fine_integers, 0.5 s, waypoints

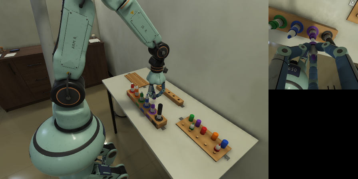R 359 -65 170, 0 0 -100, -20 -98 0, 13, tips 0 -14 146, 12 7 146, -13 8 146. Base. Camera -7 -508 609, 39 72 -58, 87 -49 -2
35925,-6504,17042,31229,-3232,-75,1261,0,-1403,14595,1162,669,14629,-1347,761,14585,0,0,0

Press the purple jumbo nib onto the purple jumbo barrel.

35850,-6165,14399,31284,-3370,-5,11,0,-236,14006,-365,-229,13672,148,-48,13696,1,14,0
